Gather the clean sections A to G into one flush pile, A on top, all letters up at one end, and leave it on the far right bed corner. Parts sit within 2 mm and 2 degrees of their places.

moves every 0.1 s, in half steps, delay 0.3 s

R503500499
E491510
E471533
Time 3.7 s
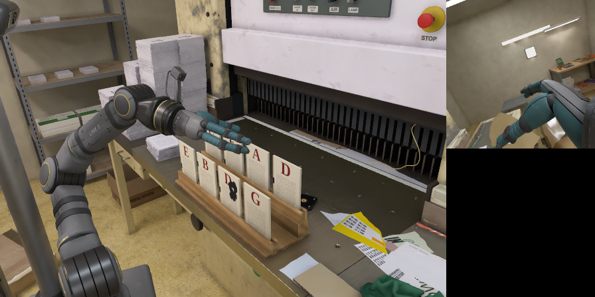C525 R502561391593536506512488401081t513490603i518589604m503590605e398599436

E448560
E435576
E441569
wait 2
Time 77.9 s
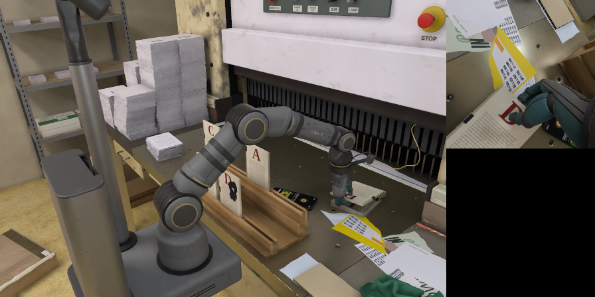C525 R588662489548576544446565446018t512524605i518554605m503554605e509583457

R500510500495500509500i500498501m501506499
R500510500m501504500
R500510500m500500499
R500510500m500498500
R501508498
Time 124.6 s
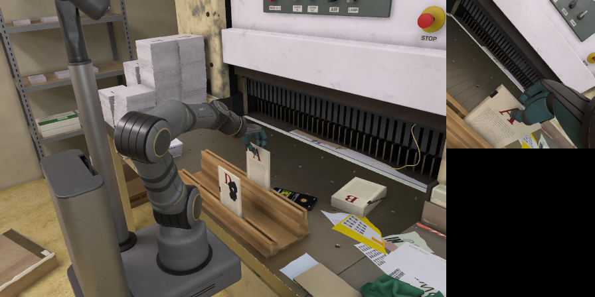C525 R518621500521597515580474554005t513531604i518548606m504548606e457566407

Rt501510497m500500499
Rt501510497i499494498m500497499
hold
hold
hold
R503492499
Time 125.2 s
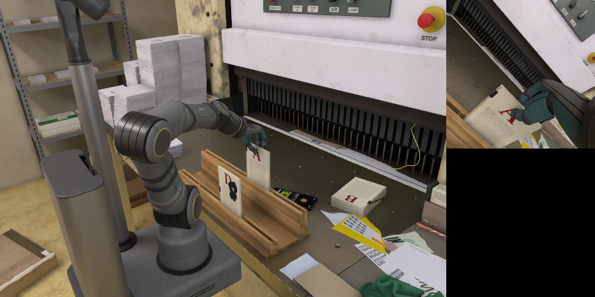C525 R518621501521597515580474554002t513532604i518546606m503547606e457566407

R502484501
R502470501
R502460501
R503448499
R503438499500502500500
R508438501504510501500
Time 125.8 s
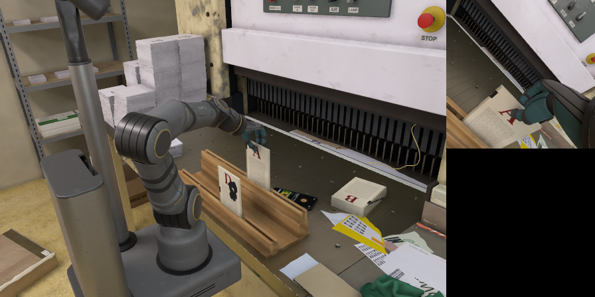C525 R518618501521597515580474554002t513532604i517546606m503547606e457566407

R515444501508518503500
R523454499511530506500
R530464499515540507500
R538472500516550509500e497482541
R544480500520556511500
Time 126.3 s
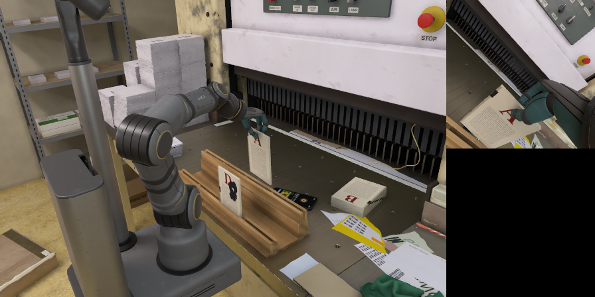C525 R519607500521596515583474549002t513532604i517546606m503546606e458567406

R551488500520562511500
R554496501522566511500
R561502501519570513500
R563508502520572515500
R568512499520572517500
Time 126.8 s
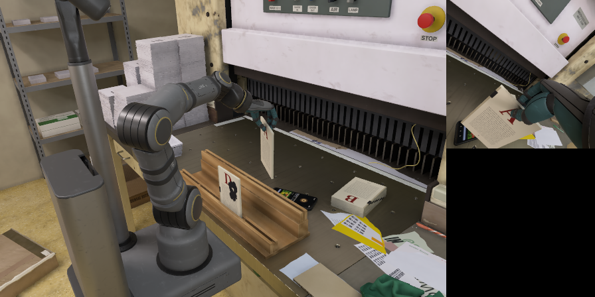C525 R527602500521596519596476514002t513532604i517546606m503546606e457564414

R568516499520572517500
R572518499519572519500
R572522499519572519500
R575524497520570521500
R577528498523570520500
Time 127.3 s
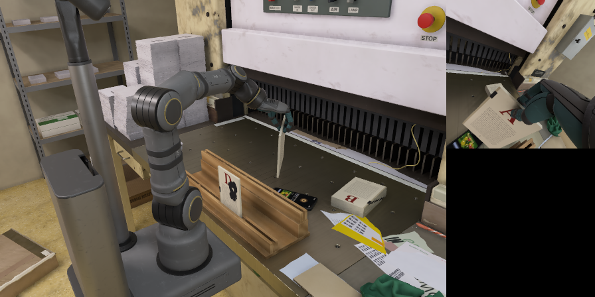C525 R539604501520595522593488465002t513532604i517546606m503546606e461560429

R578528494525568521500
R577530496527568520500
R578532492532568519500
R577534492534566518500
R577534492537566516500
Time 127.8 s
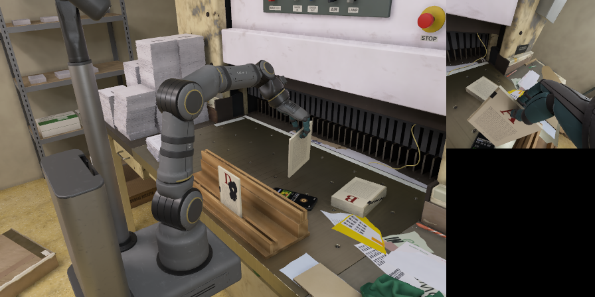C525 R553609501518595527566509425002t513531604i517546606m503546605e471561447

R575534491537564514500
R575536491540564513500
R573536490540562513500
R571536488542562512500
R568536487543560510500
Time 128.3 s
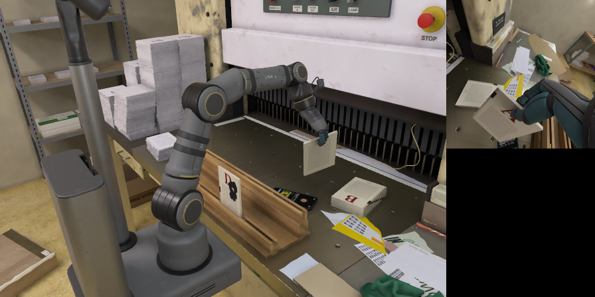C525 R568616500522589540525534409002t513531605i517546606m503546605e484566458

R563536487546560507500
R561536489545558504500
R557534487545554504500
R554534489541550503500
R548532489539546502500t500509497
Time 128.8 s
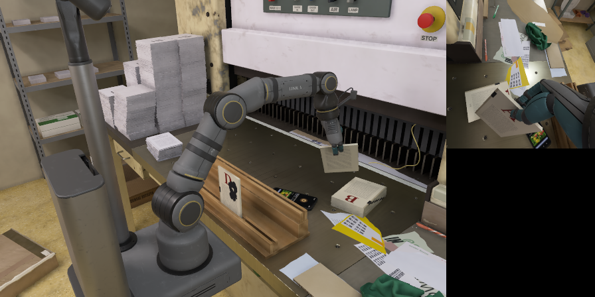C525 R582623498535578552485559421002t513531605i517546606m503546605e496573461

R543530491536540499500
R535530490530534499500
R528526492523526499500
R517518493515518499500
hold
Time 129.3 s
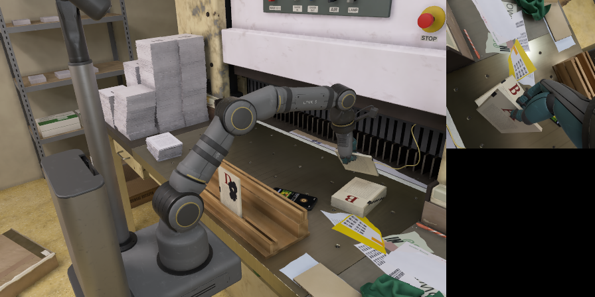C525 R592629497552564557462577448002t513531605i517545606m503546605e502577459

hold
hold
hold
hold
hold
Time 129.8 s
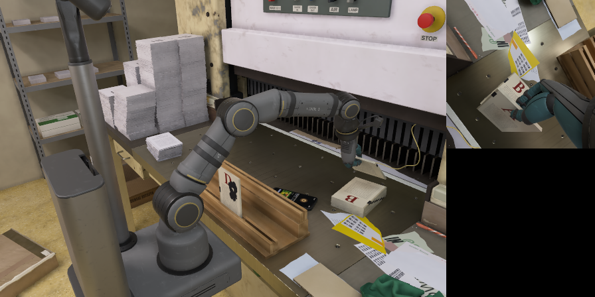C525 R595632496558559557458581459002t512531605i517545606m503546605e503577458

hold
R498498499
hold
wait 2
R497514497498502499500
R495528496498504499500
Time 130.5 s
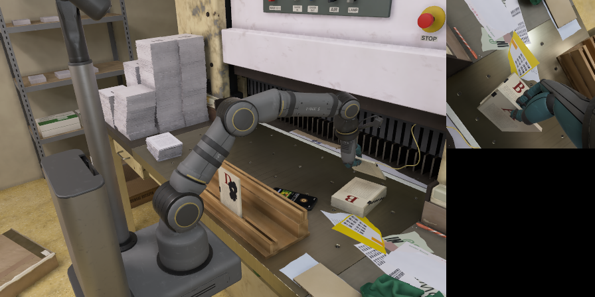C525 R595632496558559557458581459002t512531605i517545606m503546605e503577458

R493536496498506499500
R493534496498506499500
R497528497
R497522497
R496522494498502499500
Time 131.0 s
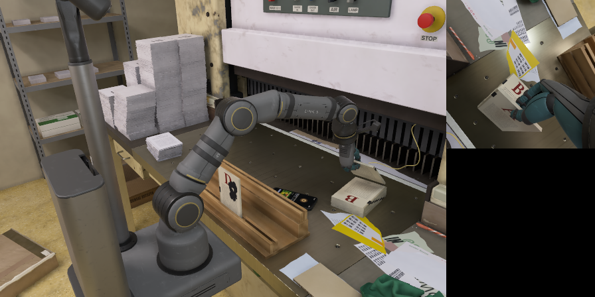C525 R594636495559559555458581459002t512531605i517545606m503546605e502577458

R490522491497502503500
R484530484496502505500
R479538480496500507500
R478546478495500509500
R480550479492500510500t501507498i500496499m500499500
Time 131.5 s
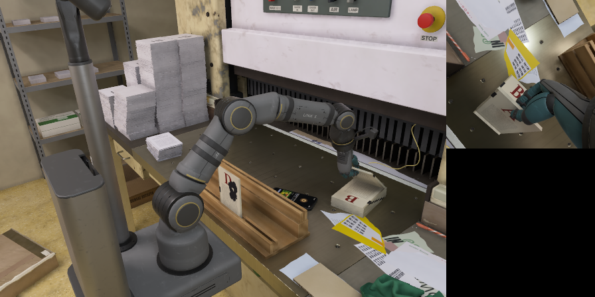C525 R593641494560560553456580459002t512531605i517545606m503546605e502577458

R483550482492500510500t500502500i500499500
R486546485492500512500t500499500i500500499m500500499
R489540488489502513500t500498500i500501499m500501499
R492534491489502515500t500498500i500501500m500502500
R497530495486500516500t500498500i500502500m500502500
